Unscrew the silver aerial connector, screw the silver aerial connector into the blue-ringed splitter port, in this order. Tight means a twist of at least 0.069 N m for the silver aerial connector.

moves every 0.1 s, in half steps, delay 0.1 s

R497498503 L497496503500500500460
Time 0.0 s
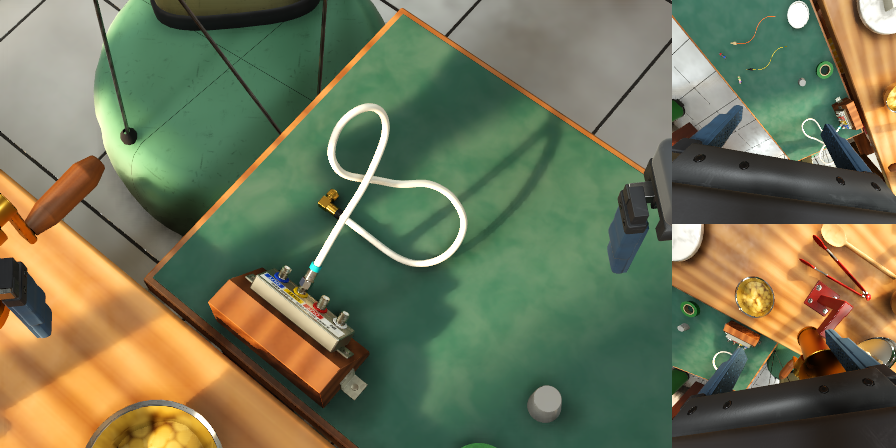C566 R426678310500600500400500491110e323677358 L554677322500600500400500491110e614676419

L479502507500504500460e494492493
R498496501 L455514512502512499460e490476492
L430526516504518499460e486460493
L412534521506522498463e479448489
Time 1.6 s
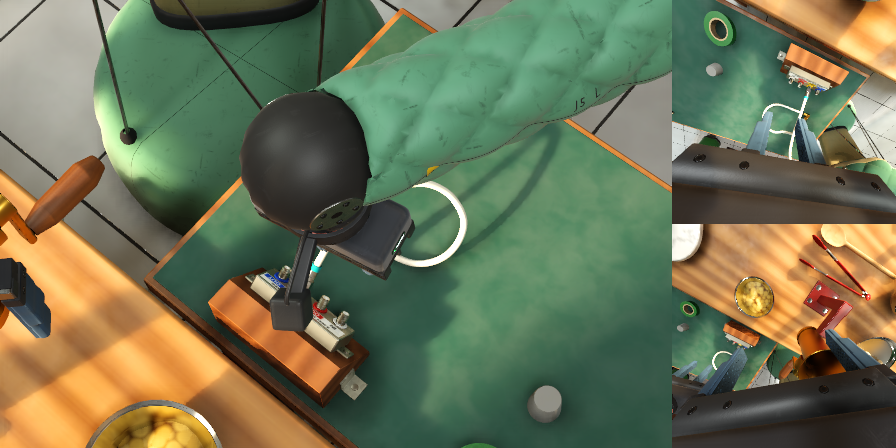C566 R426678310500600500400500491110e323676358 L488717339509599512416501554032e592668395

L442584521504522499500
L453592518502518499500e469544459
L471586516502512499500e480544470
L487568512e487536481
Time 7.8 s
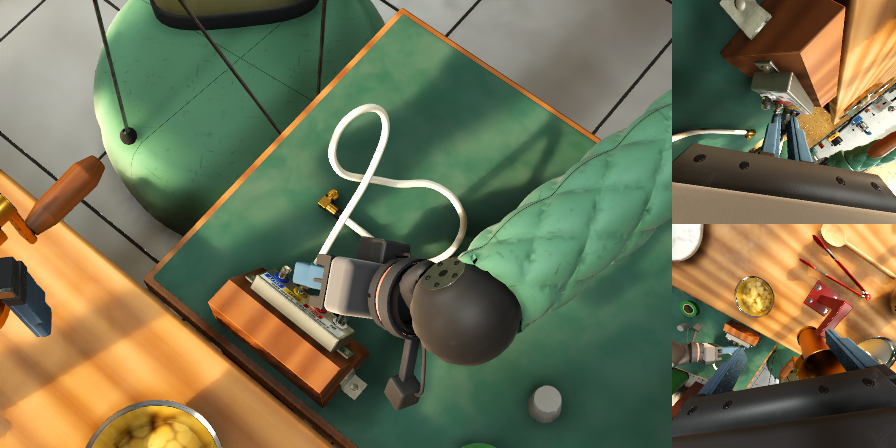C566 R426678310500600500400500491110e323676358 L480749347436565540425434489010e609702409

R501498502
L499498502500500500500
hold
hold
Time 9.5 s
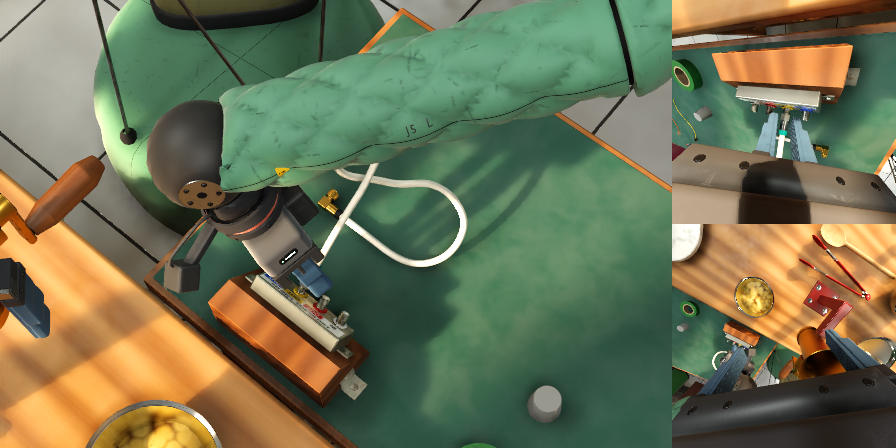C566 R426678310500600500400500491110e323676358 L483750346541589478457540581018e578667384

L498492501470542462500
L499494502488516487500
hold
L503498503
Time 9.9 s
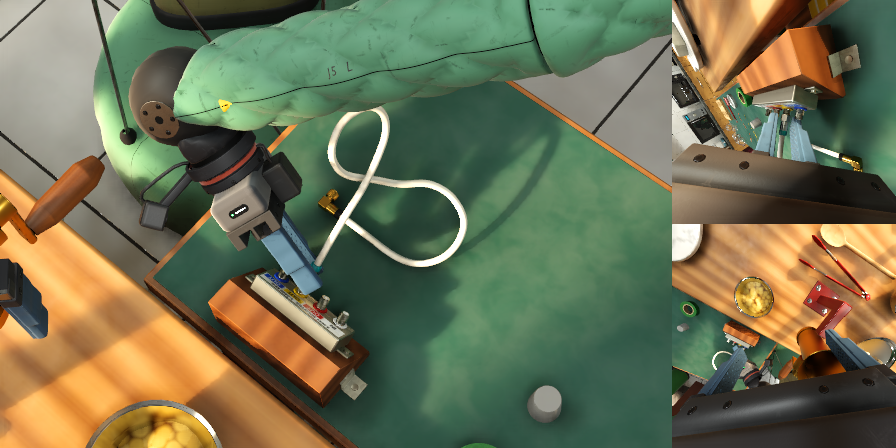C566 R426678310500600500400500491110e323677358 L482749345551566444498566575018e567658380

hold
L501498502
L501498502500500500482
hold
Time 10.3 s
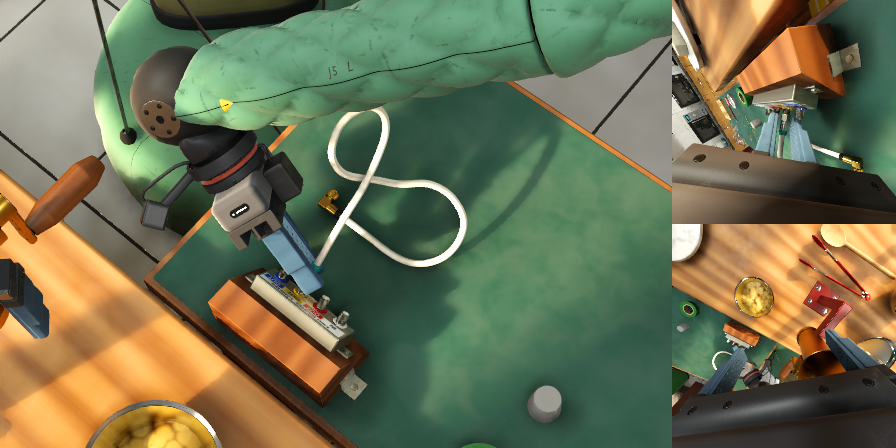C566 R426678310500600500400500491110e323677358 L482749345551566444498566575018e567658380

hold
hold
hold
hold
L501500502512484513500
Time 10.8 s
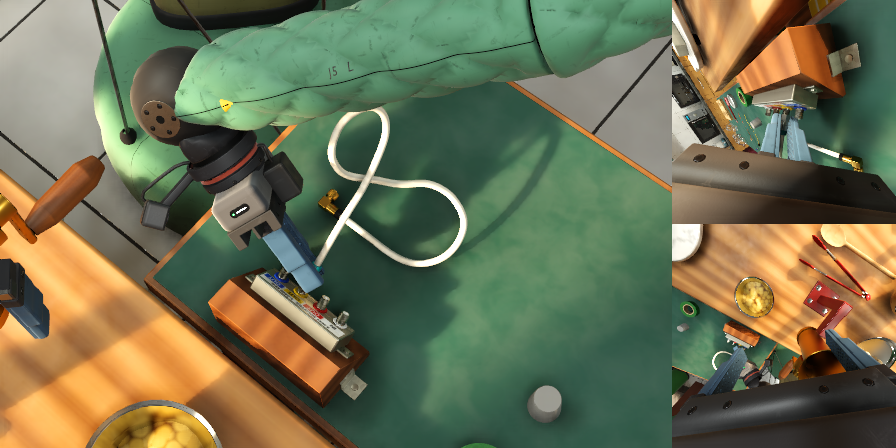C566 R426678310500600500400500491110e323677358 L482749345551566444498566575010e567658380

L501502504533454541500
L500504506549434560500e575570526
L500502508552428565500
L498502509552426565500
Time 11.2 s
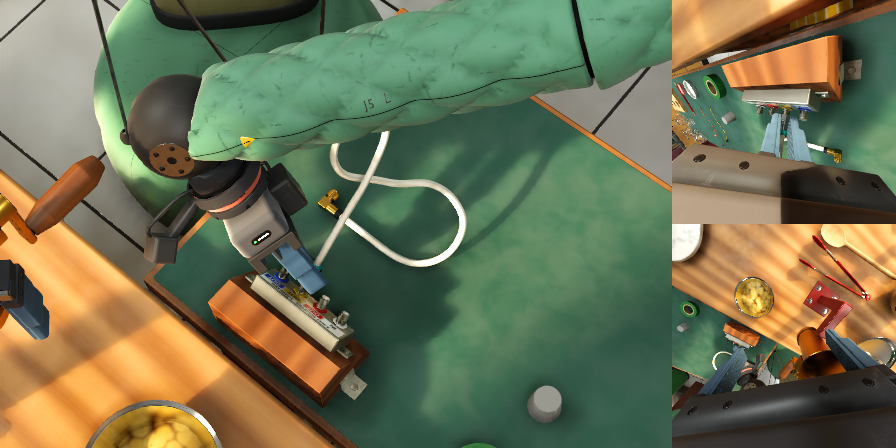C566 R426678310500600500400500491110e323676358 L482750346543587475461542582010e577665383

L496500507552426565500e575586542
L496498507552426565500
L494496508552426565500
L494496508551428561500
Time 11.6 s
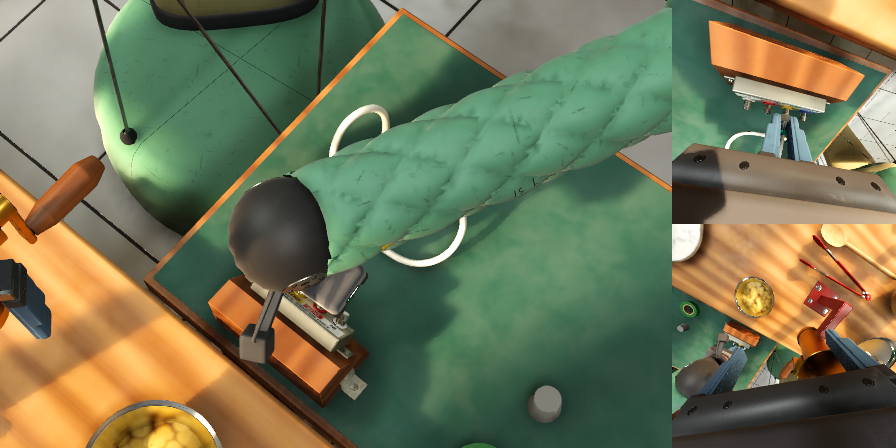C566 R426678310500600500400500491110e323677358 L481750347494596527416481551010e594683393

L494494508553426563500e568596571
L497492505544442549500e548574558
L499494504523472523500e519536524
hold
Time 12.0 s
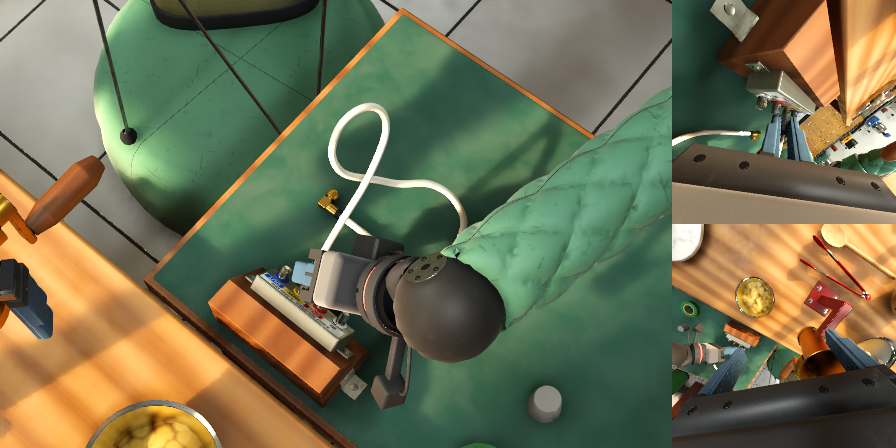C566 R426678310500600500400500491110e323676358 L480749347439568541424435493010e609701408

R496498501 L499496504501500498500
R501496502 L501496504
L499496504500500500510
L499498502500502500508
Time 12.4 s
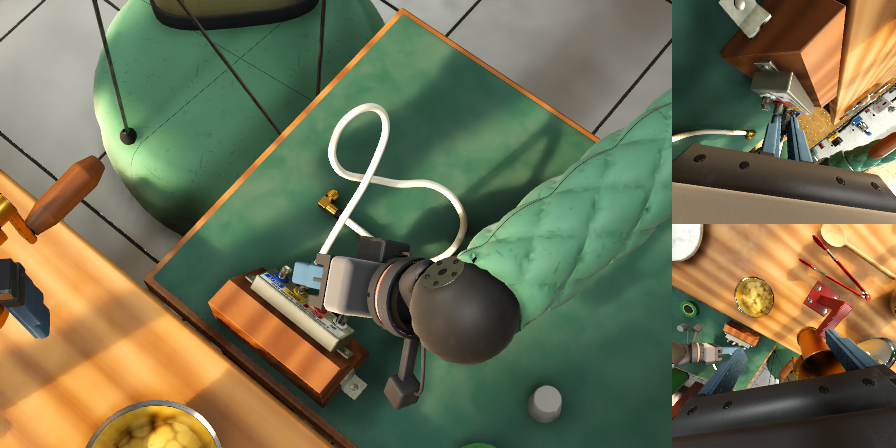C566 R426678310500600500400500491110e323677358 L480749347436566540425434489010e610702409

L501500504490518484500
L501502502468546457500
L500500500451566438500e426418416
L501500498445574432500
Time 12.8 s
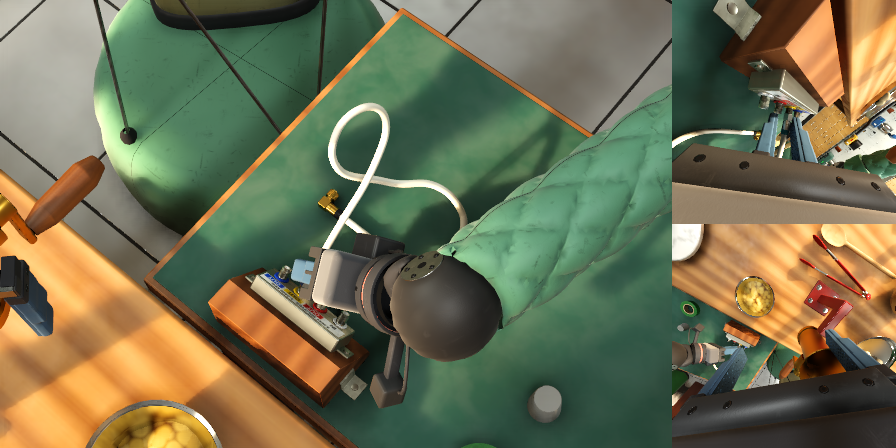C566 R427678310500600500400500491110e323677358 L481750348451577541417444507018e606697404

L506498498445576432500e417412427
L508496498445576432500
R501496504 L507494496445574432500e415418444
L505494495443574432500e413420450
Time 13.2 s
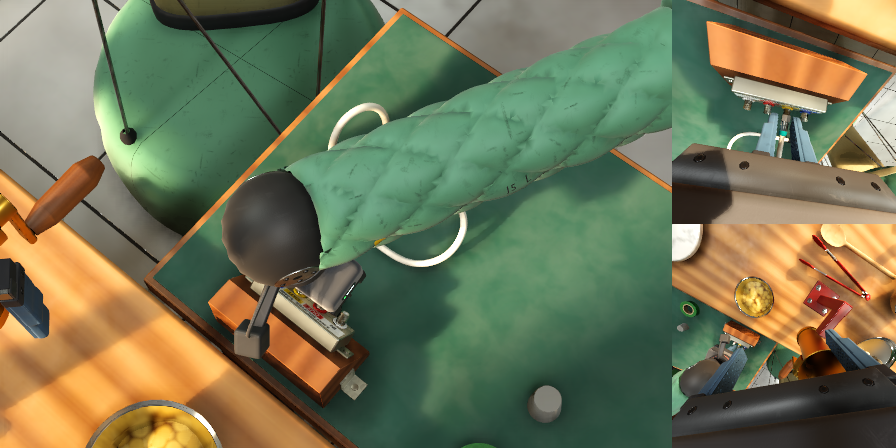C566 R426678310500600500400500491110e323676358 L482751347512598514424500565018e590678390

L502492493443576432500
L500490494445576432500
L498492499457558447500e428452469
L498494501476530473500
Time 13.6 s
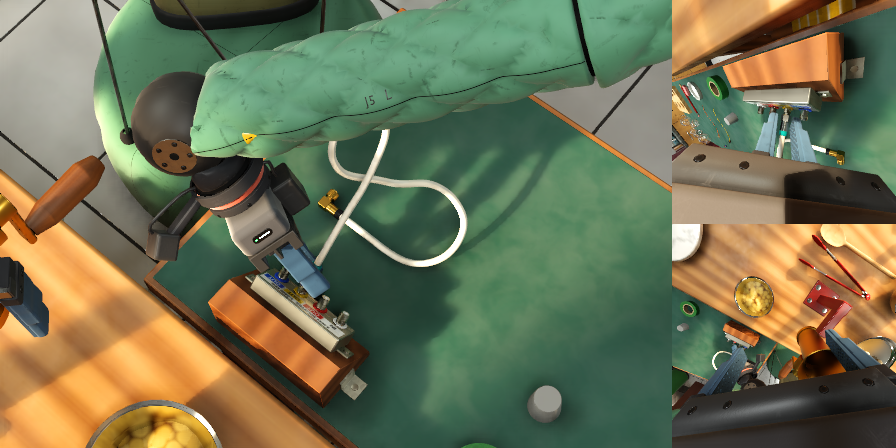C566 R426678310500600500400500491110e323677358 L483750345549577458480556580018e573662381

hold
hold
hold
L501496502500500500482
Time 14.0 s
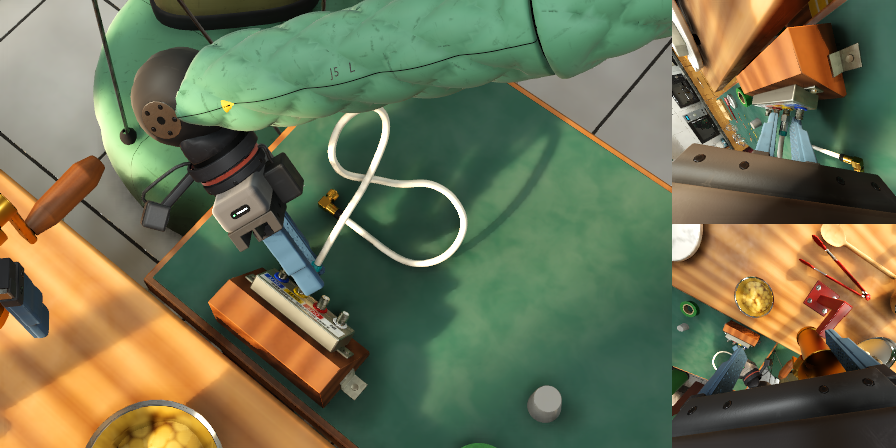C566 R426678310500600500400500491110e323677358 L483749345551566444498566575018e568658380

hold
hold
hold
hold
hold
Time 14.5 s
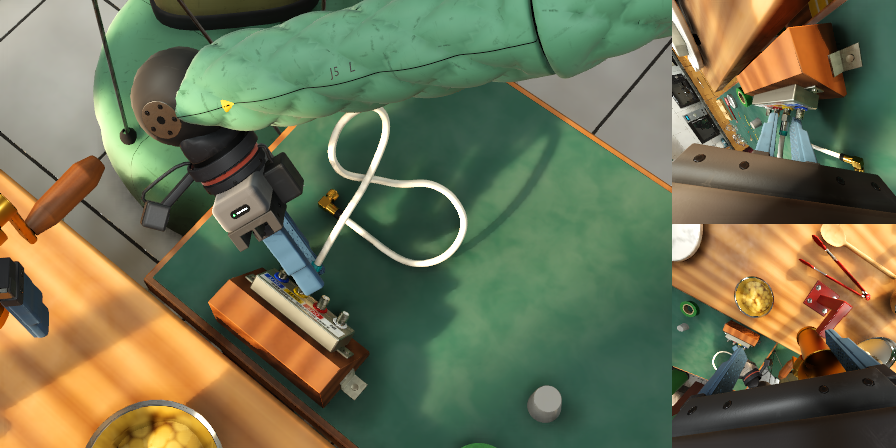C566 R426678310500600500400500491110e323677358 L483749345551566444498566575015e568658380

L501496502
hold
L501498504512484513500
L502502506533454539500
L500502508549434560500e571570525
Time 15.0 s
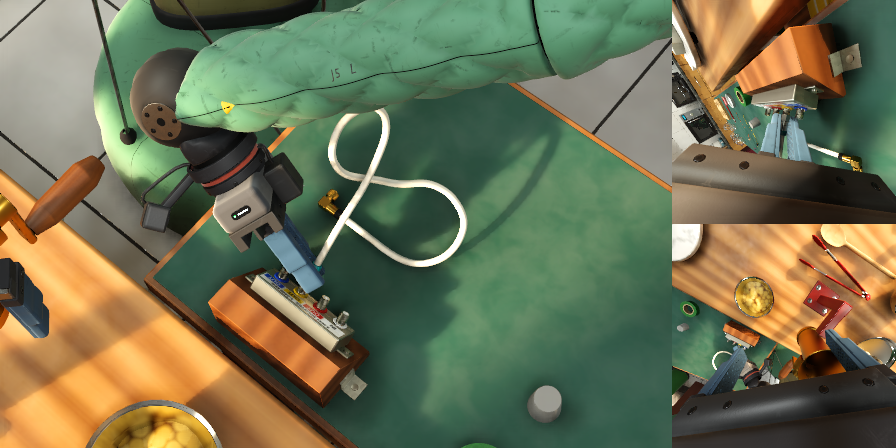C566 R426678310500600500400500491110e323677358 L483750345550573454486560579010e572662381

L498502509553426567500e576578532
L498500509550428564500e576582536
L496500509552428563500e575590541
L496498507552424565500e575592549
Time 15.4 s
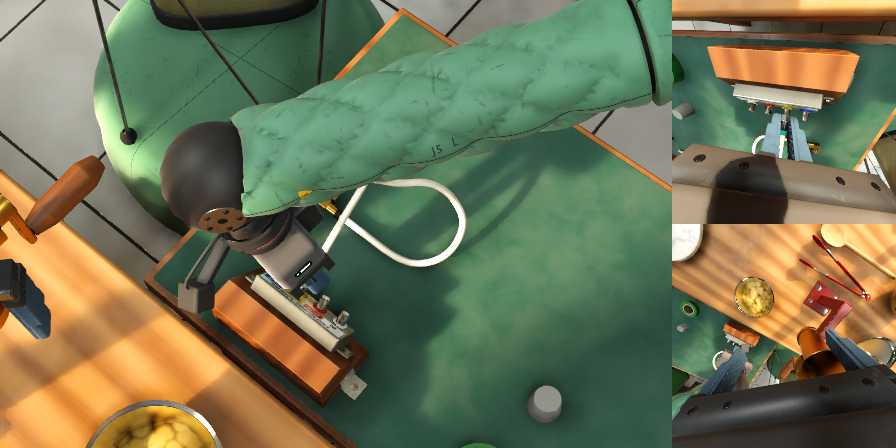C566 R426678310500600500400500491110e323677358 L482750346524597503433514573010e585674387

L496496507552426565500
L494494508554426564500
L496492507553426563500e566600570
L497492505541442547500e548570558
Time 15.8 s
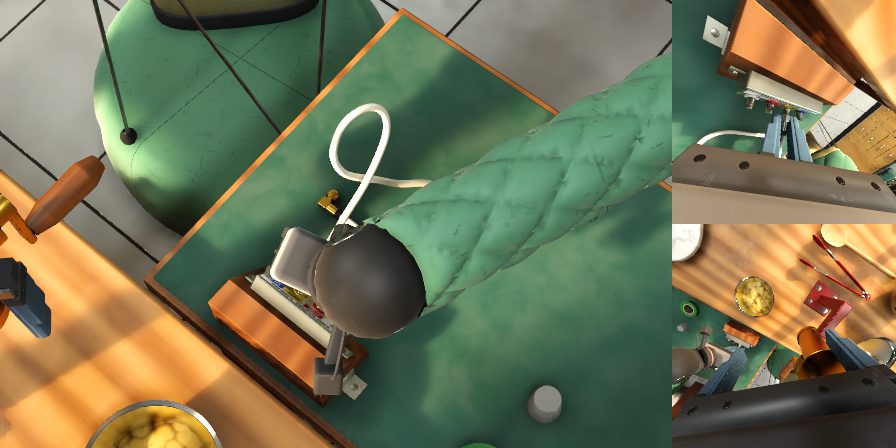C566 R426678310500600500400500491110e323676358 L481750347463584539414453521010e603694400

L499494504523470523500
hold
hold
hold
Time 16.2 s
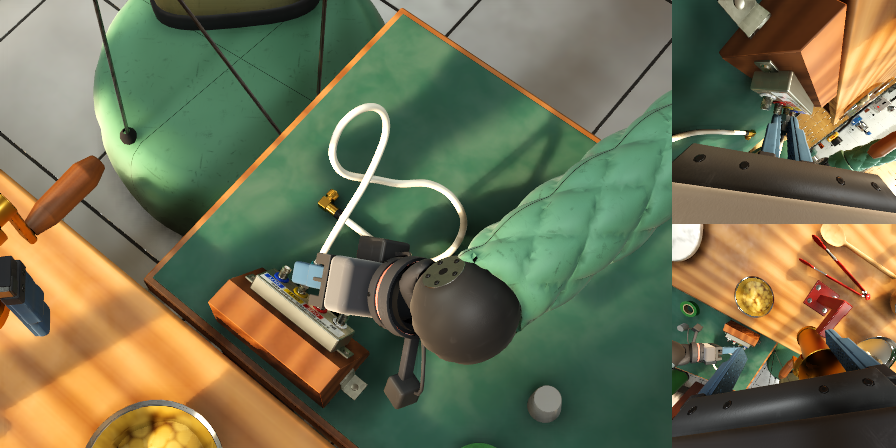C566 R426678310500600500400500491110e323677358 L480749347436566540425434489010e610702409

R501498502 L501496502500502500510
L501498502497506495508
L503500503478532473500
L503502503459558447500
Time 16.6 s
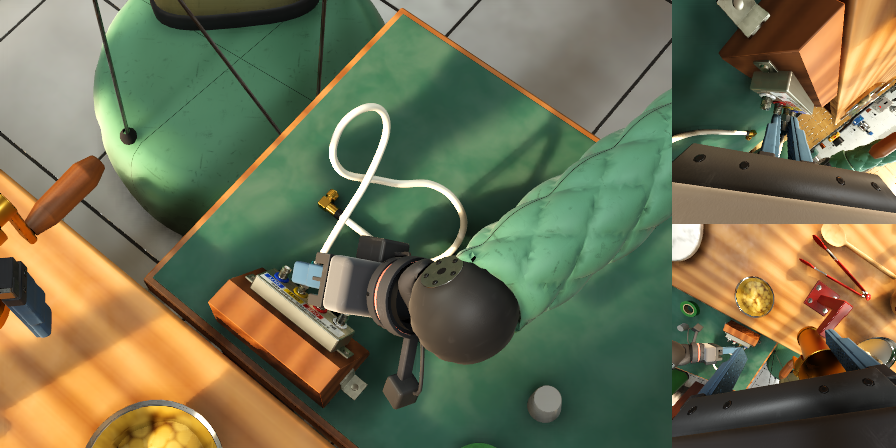C566 R426678310500600500400500491110e323677358 L480749347438567540425435491020e609702408

R496498501 L500500500448570435500e420412413
L503500497445574432500
L506498498445576432500e416410431
L506496498445574432500
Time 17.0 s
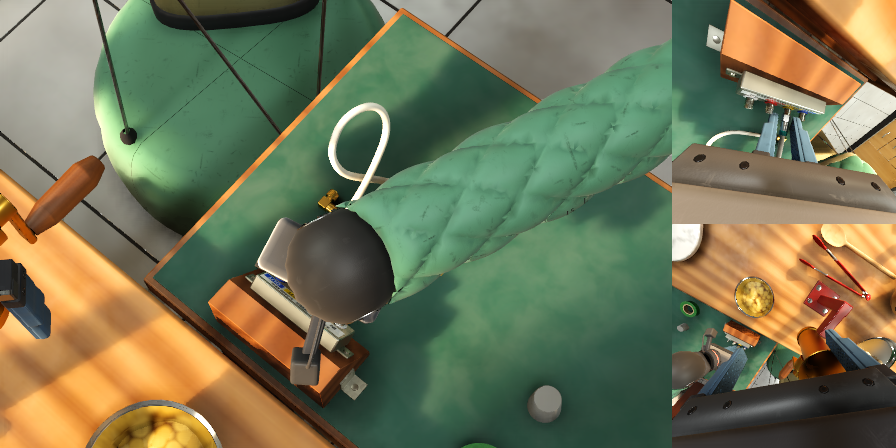C566 R426678310500600500400500491110e323677358 L482750347497597524417484553018e592681391

L505494497445574430500
L505494495445574432500e415428452
L502492493443576432500
L499490496448570437500
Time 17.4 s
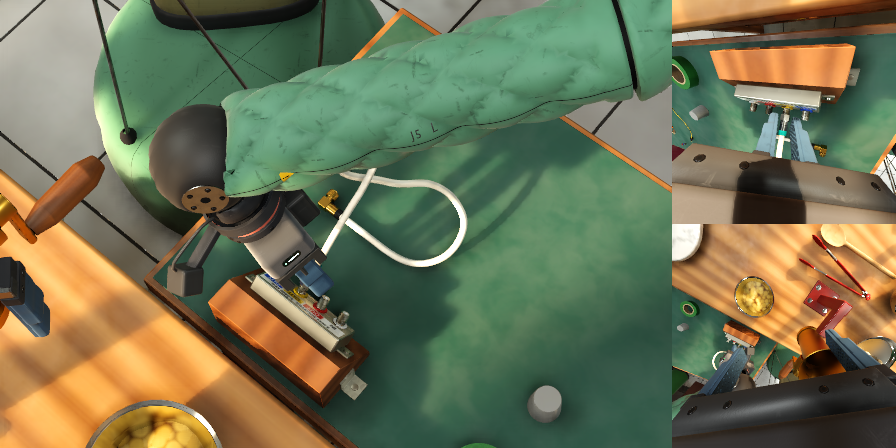C566 R426678310500600500400500491110e323676358 L483750346544586473463545581018e575664382

L498492501467546459500
Le475486490
hold
hold
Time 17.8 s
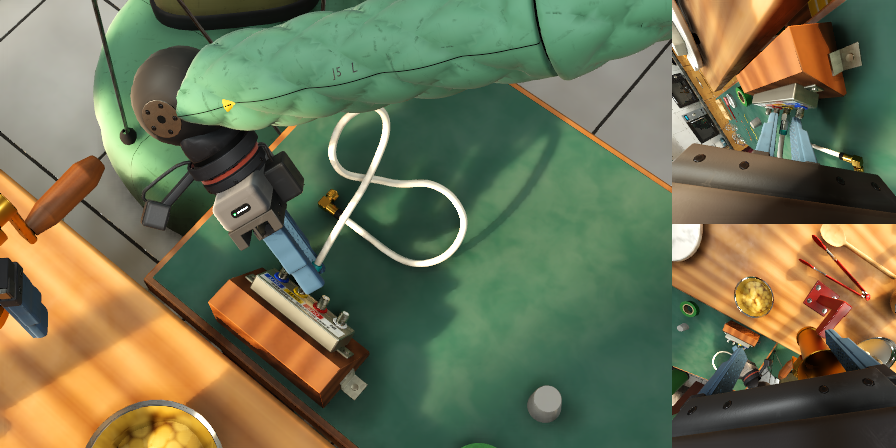C566 R426678310500600500400500491110e323677358 L483749345551566444498565576018e568659380

L501498502500500500482
hold
hold
hold
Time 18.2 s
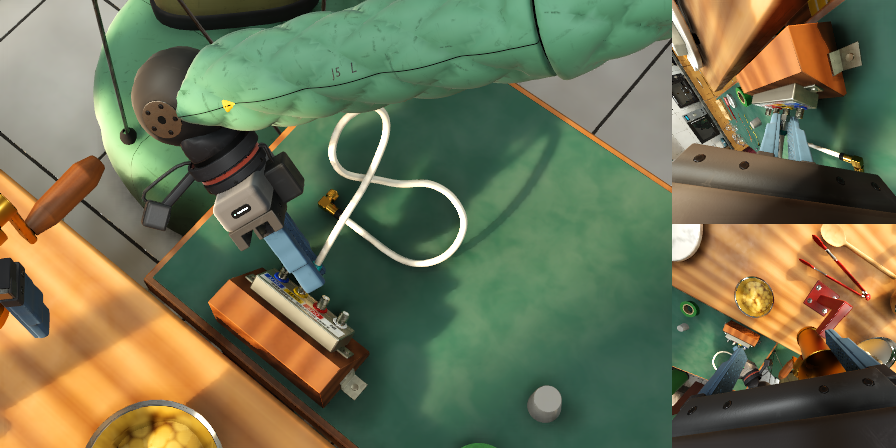C566 R426678310500600500400500491110e323677358 L483749345551566444498565576010e568659380

L501498502503496503500
L501500504522470527500
L500502506542442551500
L498504509552430563500e574574528
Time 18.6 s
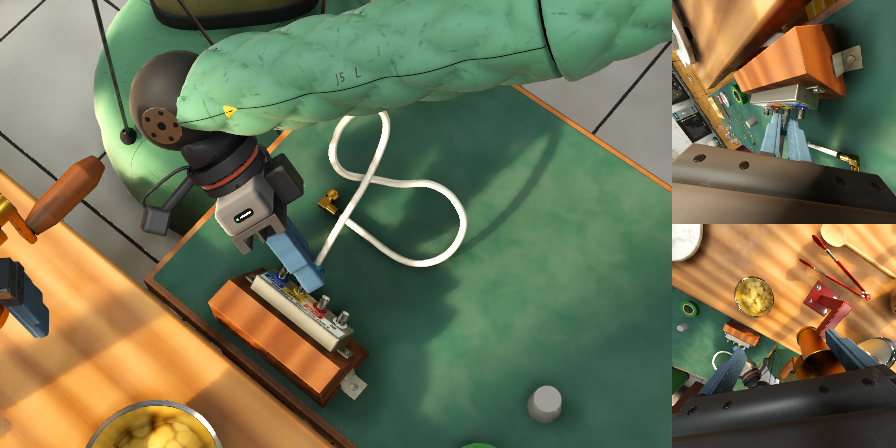C566 R426678310500600500400500491110e323677358 L483750345550573454485559579010e571661381

L498502509552426565500e575578534
L496500507550428564500e574584539
L496498507552426565500
L494498508552426563500
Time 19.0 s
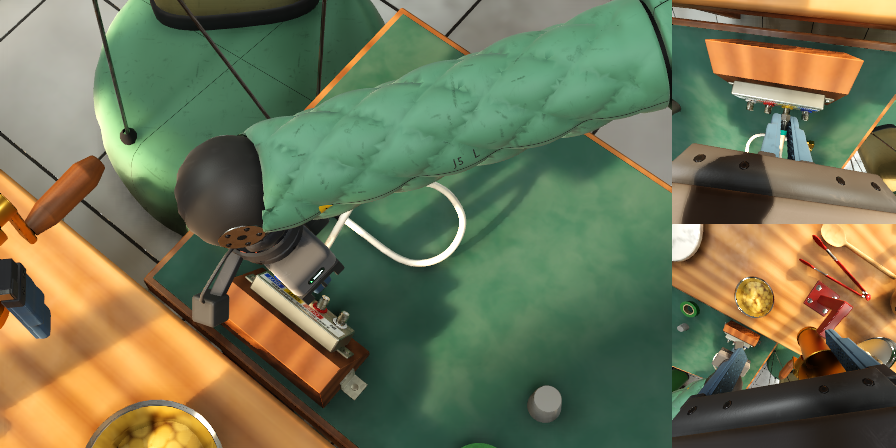C566 R426678310500600500400500491110e323676358 L482750347517598510427505568010e588677389

L493496506552426563500e571594560
L493494506552428563500e567588567
L495492505551430559500
L499494502532456537500
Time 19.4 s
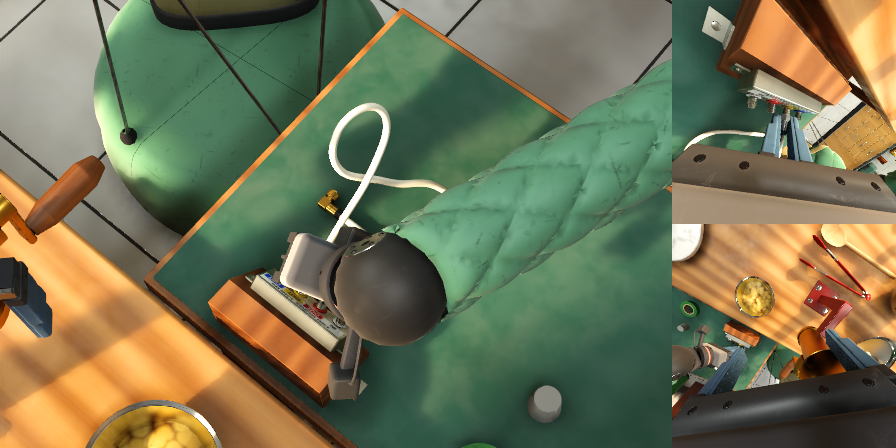C566 R426678310500600500400500491110e323676358 L481750348456580540416447514010e604696402

L501496502513484511500
L501496502
hold
L503496503500500500510
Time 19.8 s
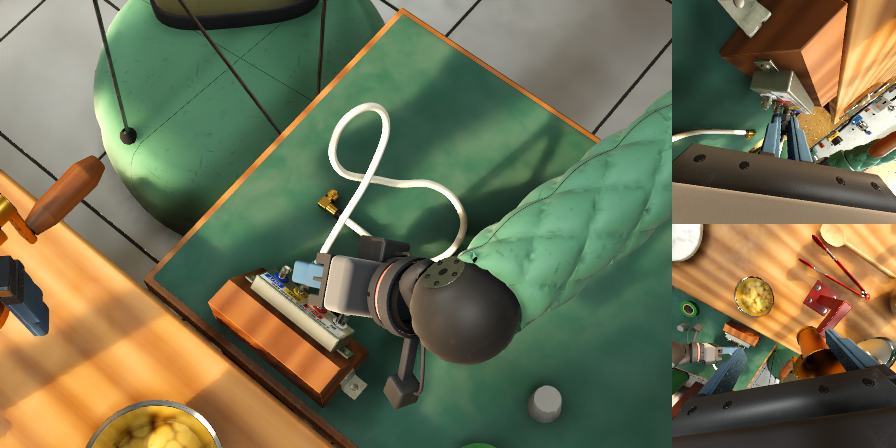C566 R426678310500600500400500491110e323677358 L480749348436565540426434489010e610703409

L501498502499500498508
L501498502496506493500
L501500502478532473500
R496498501 L501502502458558449500e437430423
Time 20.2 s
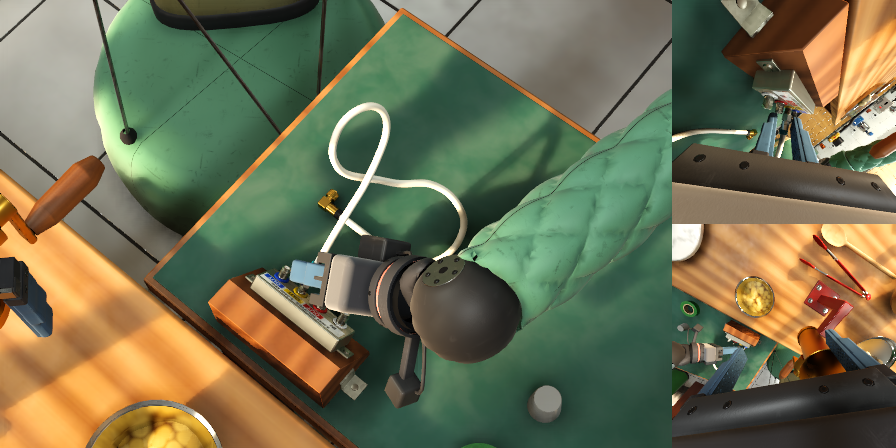C566 R427678310500600500400500491110e323677358 L481749348438567541424435491018e609703409

L500502500448570435500
L504498499445574432500
L508498498445576430500e415412429
L507496496445576430500e415414437
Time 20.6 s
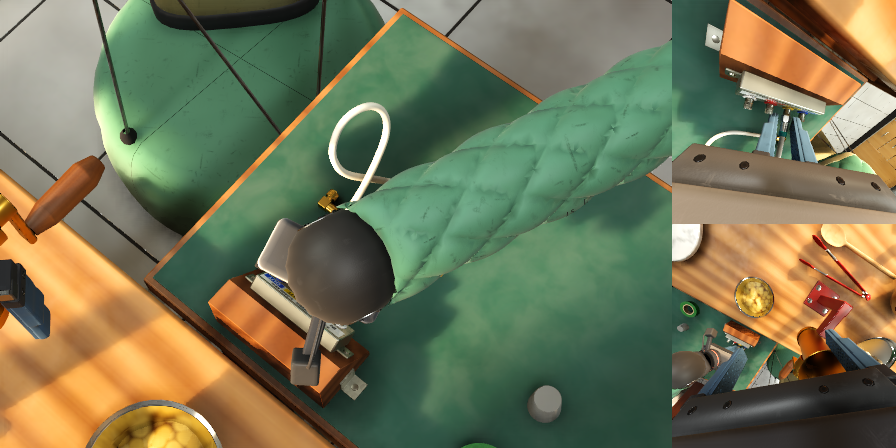C566 R426678310500600500400500491110e323677358 L481750347489595529414476546018e596686394

L505494495445574432500e416422446
L503494495443576432500
L502490493446574434500e417434460
L501490496448570437500e416440464
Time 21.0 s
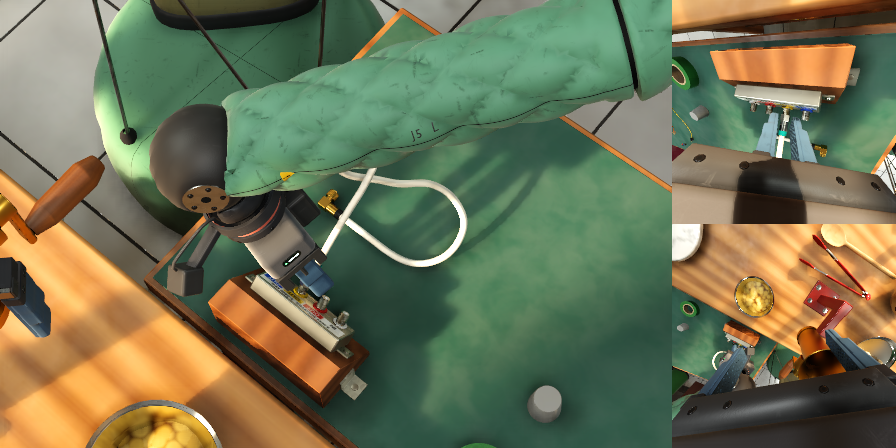C566 R426678310500600500400500491110e323677358 L483750346540589480455538581018e579669384

L498492501467544461500
L499496502488516485500
hold
hold
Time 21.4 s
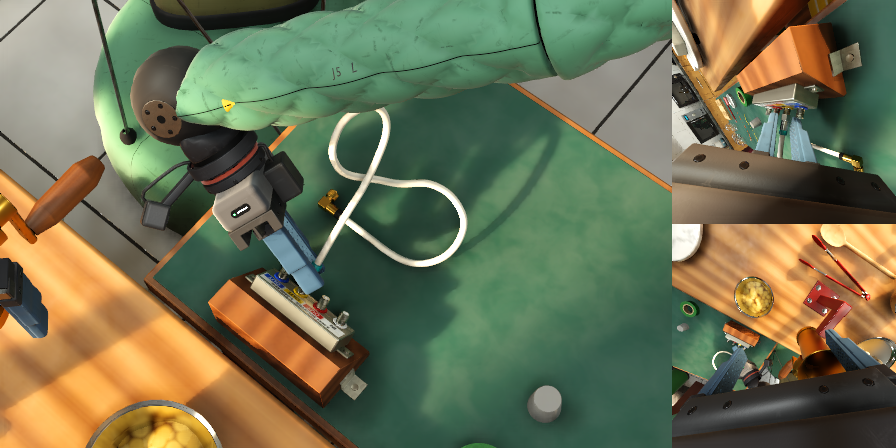C566 R426678310500600500400500491110e323677358 L483749345551566444498566575018e568659380

L501498504500500500482
hold
hold
hold
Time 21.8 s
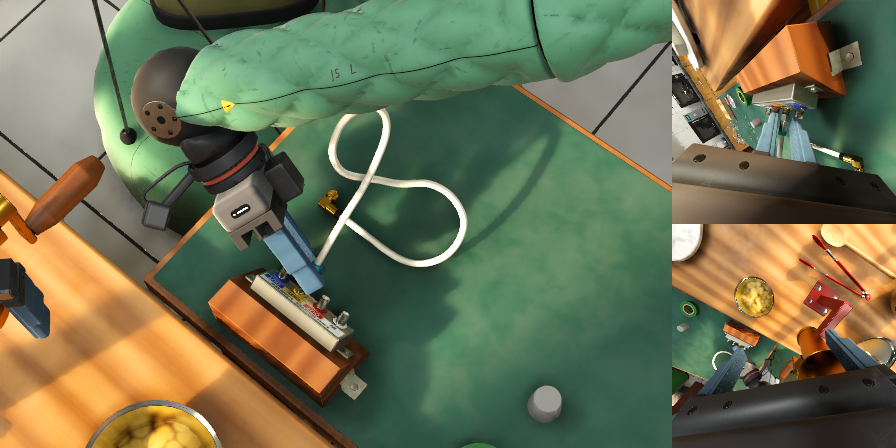C566 R426678310500600500400500491110e323677358 L483749345551565444498566575010e568659380

L499498502503496505500
L499500504522470527500
L500502506543442553500e564560523
L498502509552428565500
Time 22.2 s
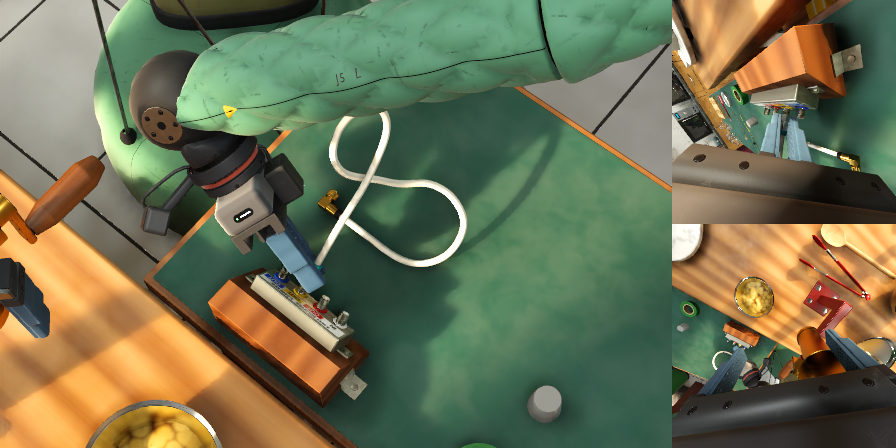C566 R426678310500600500400500491110e323677358 L483750345551573454486560579010e571662381

L498502509553426567500
L496500509552426565500e577586540
L496498507552426563500e572582545
L494496508552426563500
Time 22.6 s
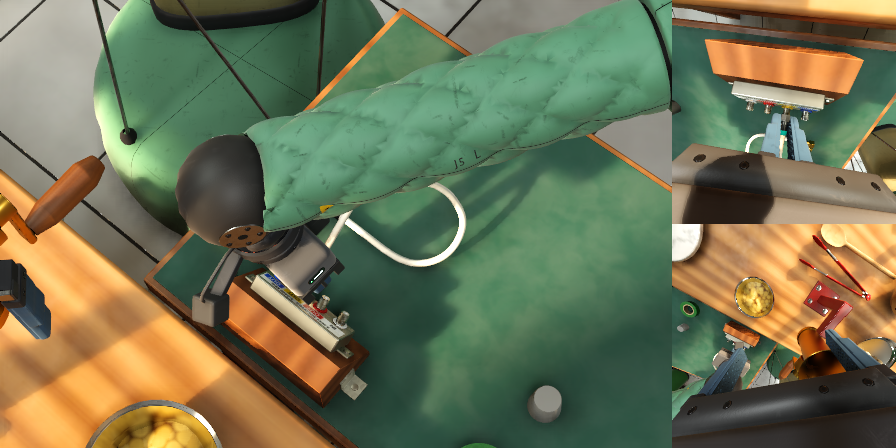C566 R426678310500600500400500491110e323676358 L482750347517598510427505569010e588678389

L494496508552426565500
L493494506552426563500e570596569
L495492505550432557500e562586571
L499492502532458535500
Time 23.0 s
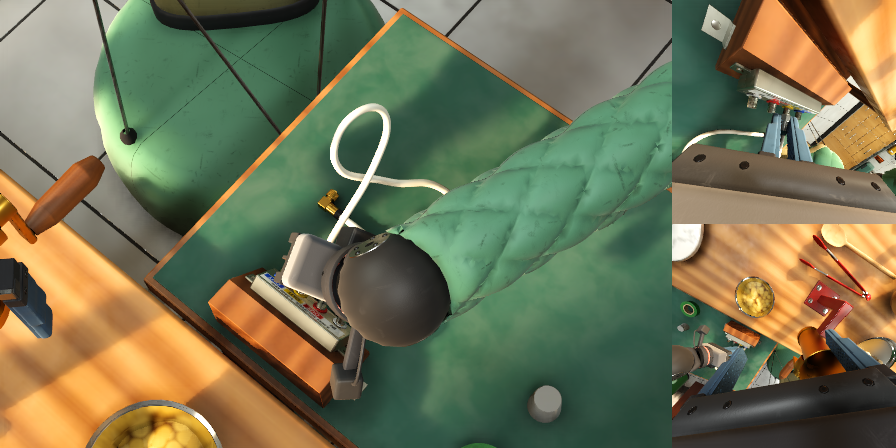C566 R427678310500600500400500491110e323676358 L480750348449575541419442505010e608701407

hold
hold
hold
R502498501 L502496501500500500510
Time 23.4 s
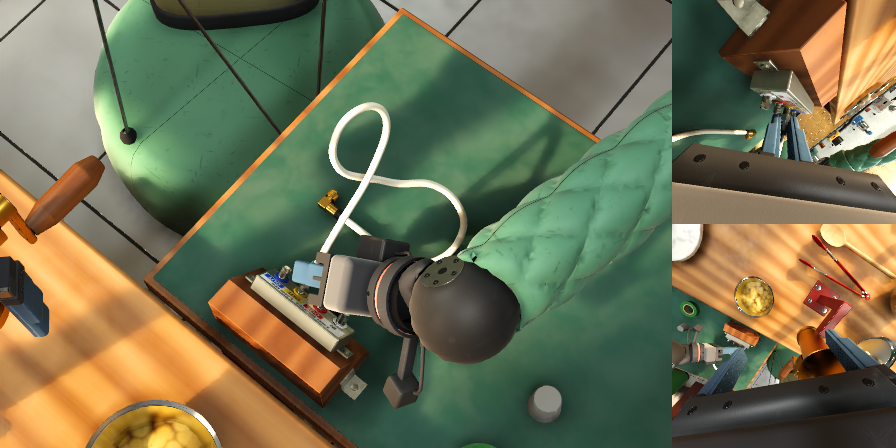C566 R426678310500600500400500491110e323677358 L480749348436566540425434489010e610703409

R499498502 L501498502497504495508
L503500503478530471500
R496498501 L505502503459558447500e439430425
R496496501 L502500499448572435500
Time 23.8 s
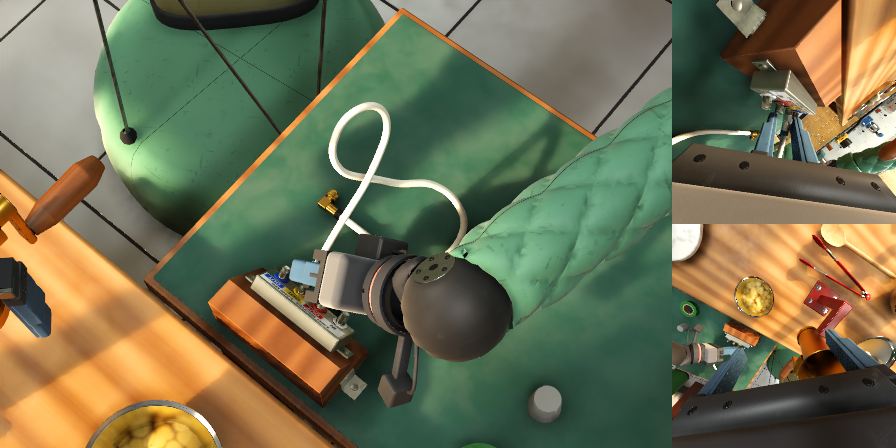C566 R426678310500600500400500491110e323677358 L481750348446573541420440501018e607701406

L503498497445574432500
R499496504 L505496497445574432500e415414429
L507494496445574432500
L505494497445576430500e411418443
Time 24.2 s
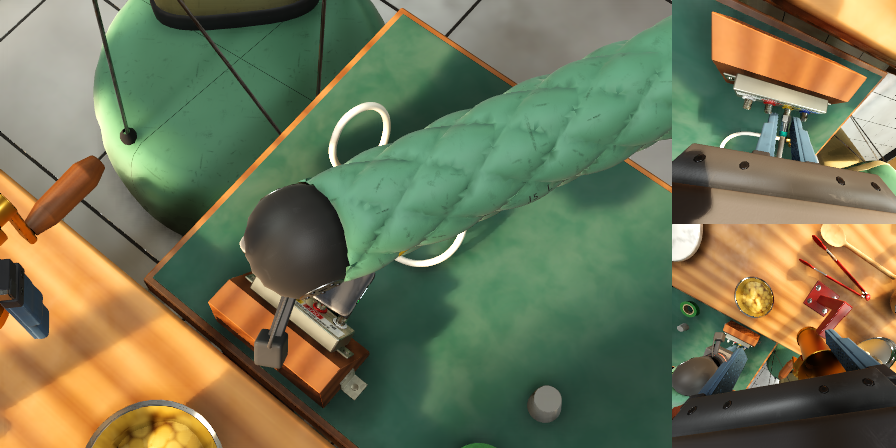C566 R426678310500600500400500491110e323677358 L482751347504598519420492559018e592682391

L503494495445574432500
L502490493445574432500e417432458
L501490496448570437500e421438465
L500492500467546459500
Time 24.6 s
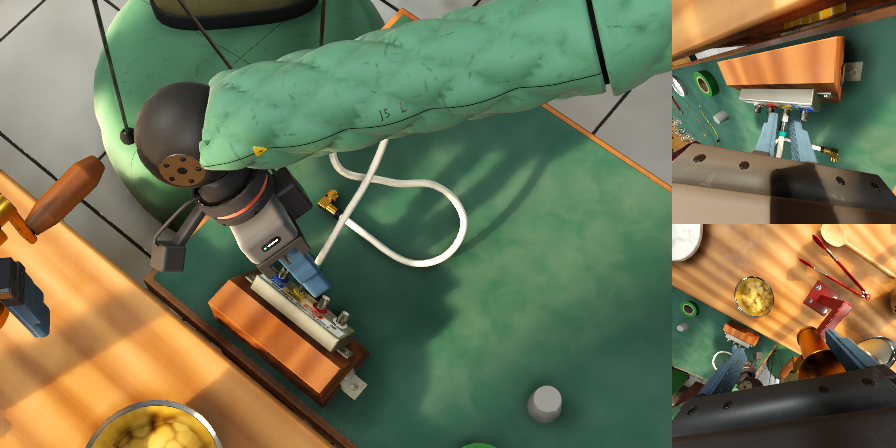C566 R426678310500600500400500491110e323677358 L483750346547581466472551581018e575665382

hold
L501496502
L501498502498500501500
hold
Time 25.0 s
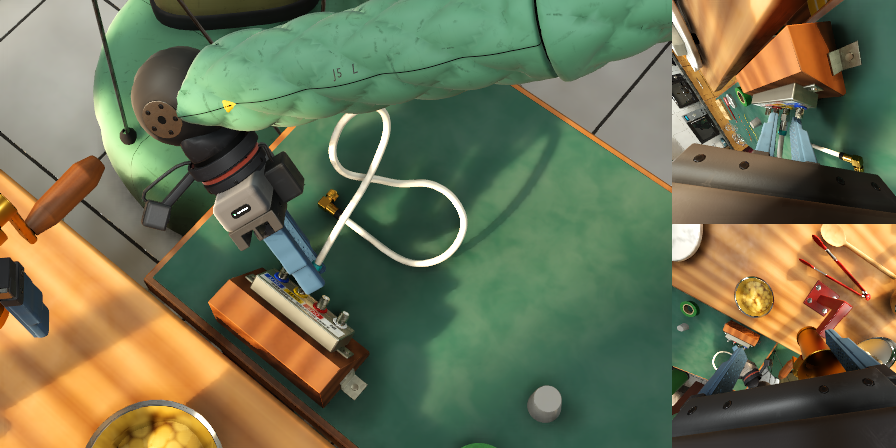C566 R426678310500600500400500491110e323677358 L483749345551566445498565576018e568660380

hold
L501496502500500500482
R501496502
hold
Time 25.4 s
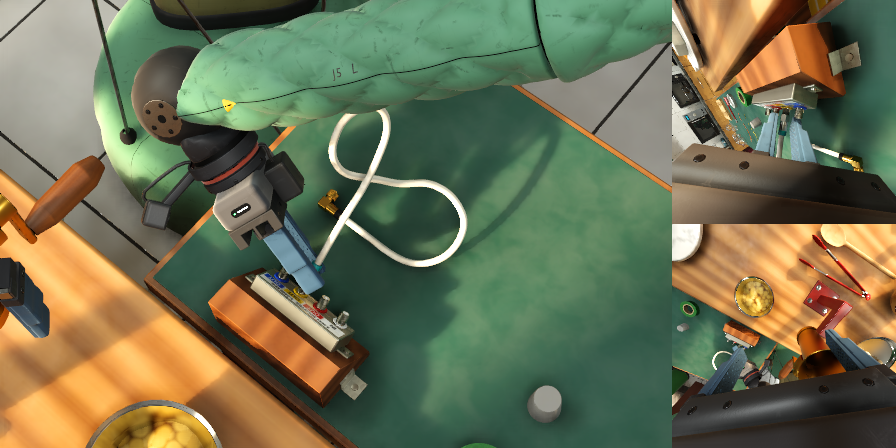C566 R426678310500600500400500491110e323677358 L483749345551566444498566575011e568660380

hold
L501498502503496503500
L501500504522470527500
L500502506542442551500
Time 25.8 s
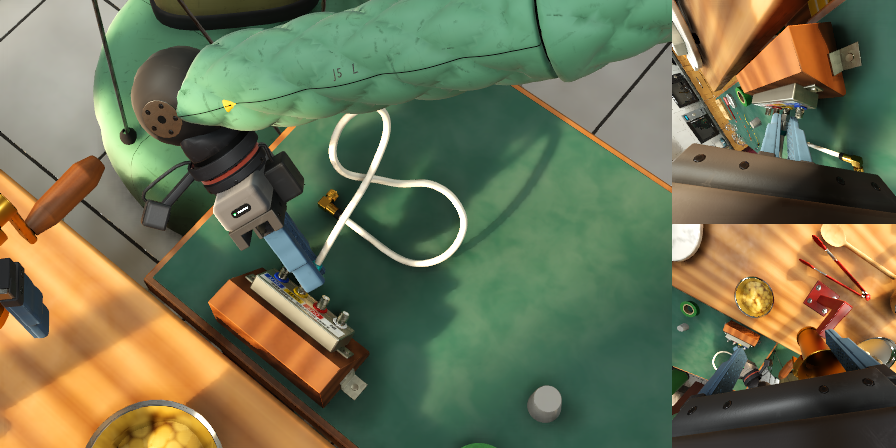C566 R426678310500600500400500491110e323677358 L483749345551567445496565576010e569660380

L500502508552430563500e574572530
L498502509550428565500e571572535
L496500509550428564500
L496498507552428563500
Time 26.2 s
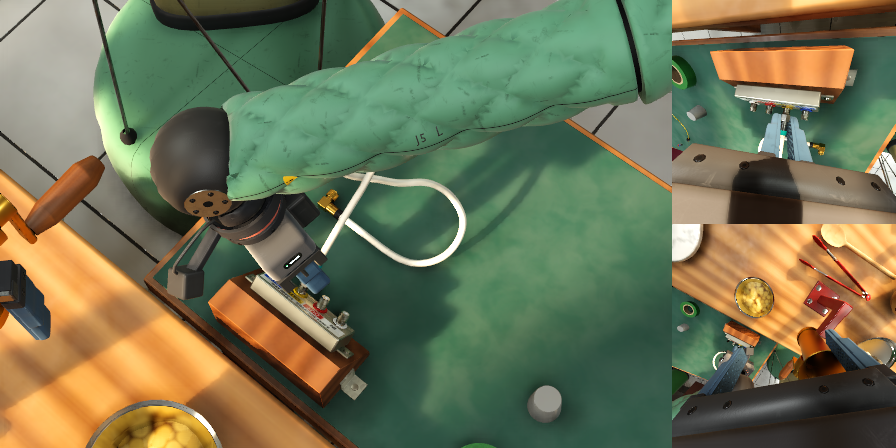C566 R426678310500600500400500491110e323677358 L482750346529596496439521576010e584673386

L494498508552428563500
L494496508554426564500e569594559
L494494508553426563500
L493494506553426563500
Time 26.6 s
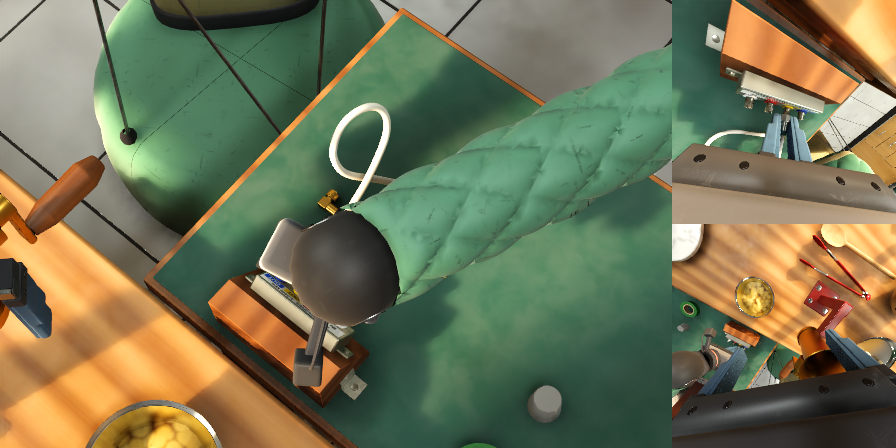C566 R426678310500600500400500491110e323677358 L481750347472589537413460530010e600692398

L495492505553426563500e561600585
L497490503551432559500e550588582
L499492502534458537500e527552549
L501494504513486511500
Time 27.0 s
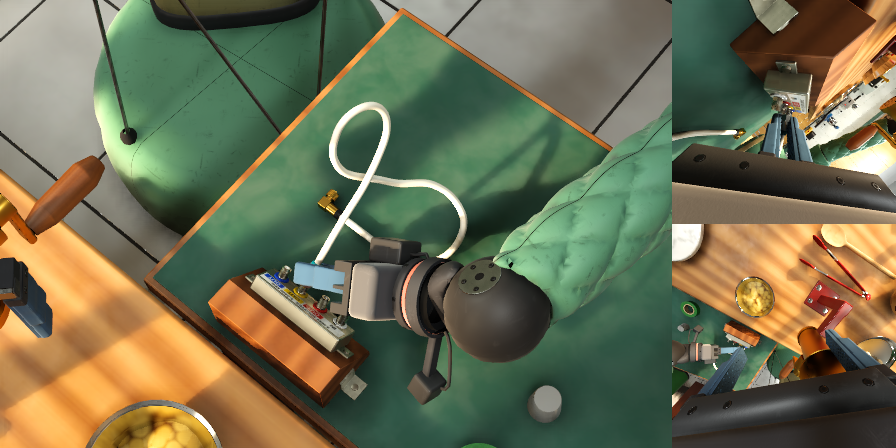C566 R426678310500600500400500491110e323676358 L480749347418547534443425466010e615711417

hold
R500500500
R501498502
L502494506
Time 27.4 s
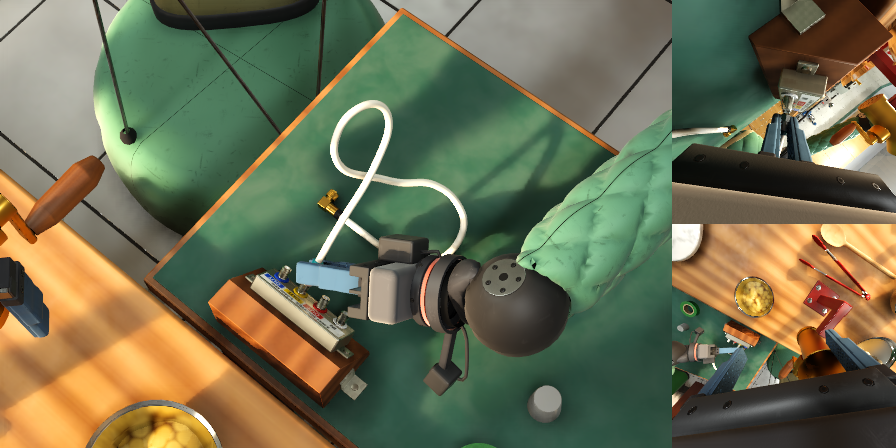C566 R426678310500600500400500491110e323677358 L480748348414541531449425458010e616713420

L504490509
L498488517
R499498502 L485490522
L476494521
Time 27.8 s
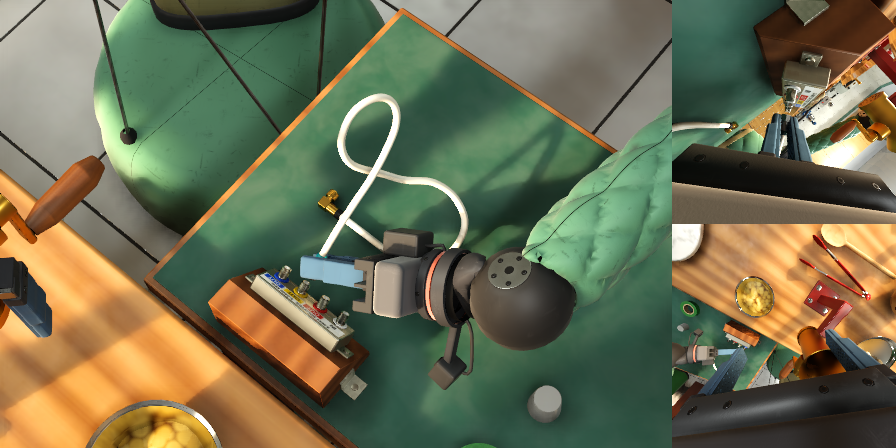C566 R426678310500600500400500491110e323677358 L480747350414541531449425458010e617712421

L475498517
L482502509
L488504501
R497496503
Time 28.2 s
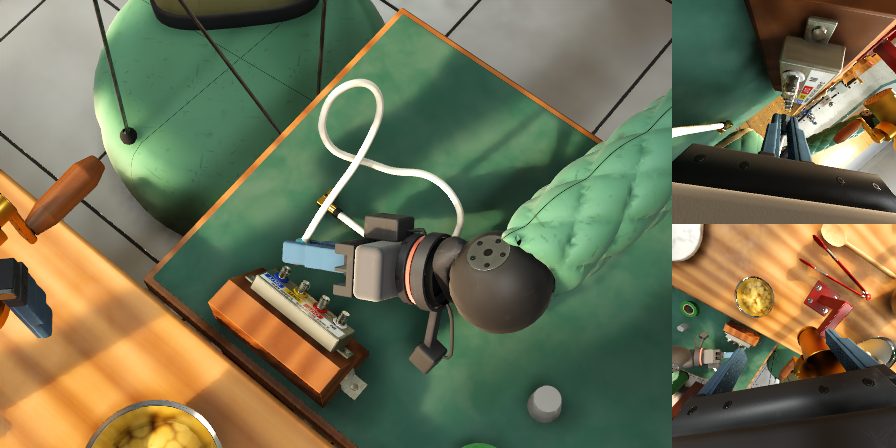C566 R426678310500600500400500491110e323677358 L476747353414541531449425458010e617713420

hold
hold
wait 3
L496496501
hold
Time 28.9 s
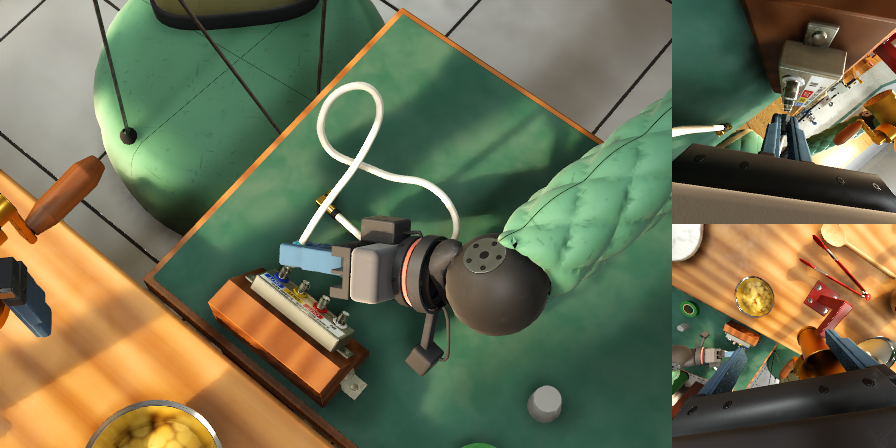C566 R426678310500600500400500491110e323677358 L476748352414541531449425458010e616713420

hold
hold
L498500501
L495502497
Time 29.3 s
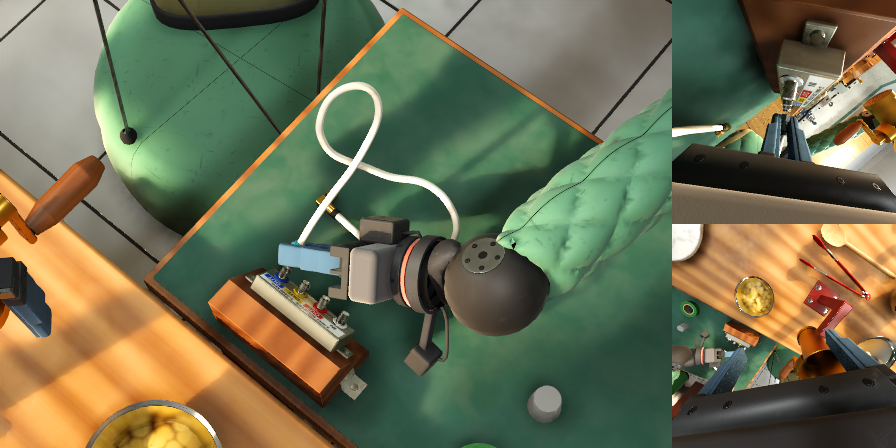C566 R426678310500600500400500491110e323677358 L476748352414541531449425458010e616713419

L495504495
L495504495
hold
hold
